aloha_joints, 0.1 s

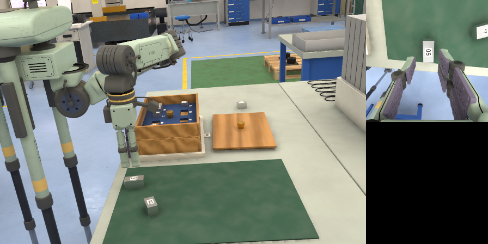R joints -6 112 75 111 64 95 -115, 467 -348 942, 0 1 -100, 9 -100 -1, 38. Torso joints 577. Base. Camera 654 -1160 1357, -5 92 -38, 100 3 -8
[-0.099, 1.962, 1.310, 1.938, 1.109, 1.661, -2.004, 0.31, 0.577, 0.000, 0.000, 0.000]

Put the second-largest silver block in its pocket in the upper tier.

[-0.096, 1.938, 1.352, 1.969, 1.147, 1.615, -2.024, 0.31, 0.577, 0.000, 0.000, 0.000]
